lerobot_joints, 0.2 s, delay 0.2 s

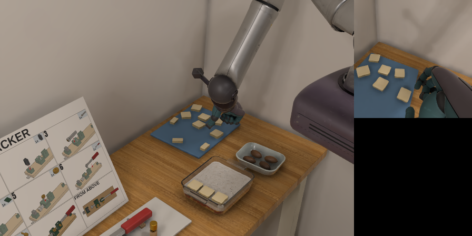R joints 14 80 34 106 62 -69 13, 492 22 72, 32 10 -94, 15 -99 -5, 23, tips 16 20 107, 17 73 108, 6 43 74, -10 40 66, -21 39 60. Torso joints 933. Camera -405 953 935, 63 -54 -55, -64 -77 3
{"j1.pos": 14.0, "j2.pos": 79.9, "j3.pos": 34.4, "j4.pos": 106.3, "j5.pos": 62.3, "j6.pos": -68.9, "j7.pos": 12.9, "grip.pos": 23, "thumb_x.pos": 16.4, "thumb_y.pos": 20.5, "thumb_z.pos": 106.6, "index_x.pos": 16.8, "index_y.pos": 72.8, "index_z.pos": 107.8, "middle_x.pos": 6.0, "middle_y.pos": 43.2, "middle_z.pos": 73.8, "ring_x.pos": -9.9, "ring_y.pos": 40.1, "ring_z.pos": 66.0, "little_x.pos": -21.1, "little_y.pos": 39.0, "little_z.pos": 59.7, "t1.pos": 932.8}

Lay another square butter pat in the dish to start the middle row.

{"j1.pos": 13.1, "j2.pos": 86.5, "j3.pos": 30.3, "j4.pos": 97.5, "j5.pos": 59.5, "j6.pos": -67.5, "j7.pos": 11.7, "grip.pos": 23, "thumb_x.pos": 16.3, "thumb_y.pos": 20.4, "thumb_z.pos": 106.6, "index_x.pos": 16.8, "index_y.pos": 72.8, "index_z.pos": 107.8, "middle_x.pos": 6.0, "middle_y.pos": 43.2, "middle_z.pos": 73.9, "ring_x.pos": -9.9, "ring_y.pos": 40.3, "ring_z.pos": 65.6, "little_x.pos": -20.8, "little_y.pos": 38.9, "little_z.pos": 59.7, "t1.pos": 932.8}
